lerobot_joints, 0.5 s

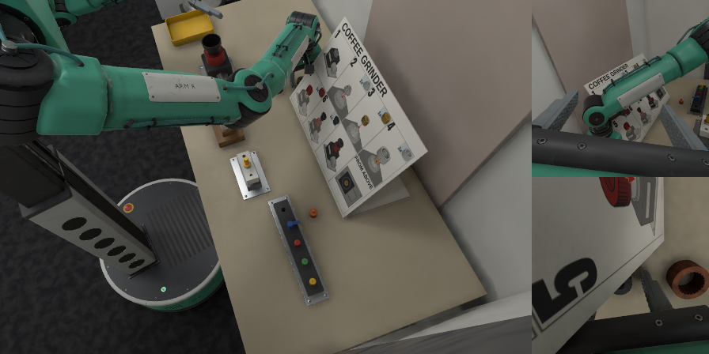R joints 51 1 -68 42 48 -74 -41, 675 -30 15, 1 0 -100, -98 17 -1, 54. L joints 5 28 -20 118 -93 40 -73, 525 73 326, 44 -90 -7, -85 -39 -36, 110. Torso joints 906. Base. Camera 231 -695 944, 17 41 -90, 87 -50 -6
{"right_j1.pos": 51.1, "right_j2.pos": 1.4, "right_j3.pos": -67.9, "right_j4.pos": 42.5, "right_j5.pos": 48.5, "right_j6.pos": -73.6, "right_j7.pos": -40.7, "right_grip.pos": 49, "left_j1.pos": 5.1, "left_j2.pos": 27.9, "left_j3.pos": -19.7, "left_j4.pos": 117.6, "left_j5.pos": -93.0, "left_j6.pos": 40.5, "left_j7.pos": -73.4, "left_grip.pos": 100, "t1.pos": 905.5, "forward.pos": 0.0, "left.pos": 0.0, "turn_left.pos": 0.0}

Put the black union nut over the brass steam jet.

{"right_j1.pos": 51.3, "right_j2.pos": 1.1, "right_j3.pos": -67.8, "right_j4.pos": 41.9, "right_j5.pos": 48.6, "right_j6.pos": -73.8, "right_j7.pos": -40.9, "right_grip.pos": 17, "left_j1.pos": 5.2, "left_j2.pos": 27.8, "left_j3.pos": -19.7, "left_j4.pos": 117.6, "left_j5.pos": -93.0, "left_j6.pos": 40.5, "left_j7.pos": -73.4, "left_grip.pos": 100, "t1.pos": 905.5, "forward.pos": -0.1, "left.pos": 0.0, "turn_left.pos": 0.0}
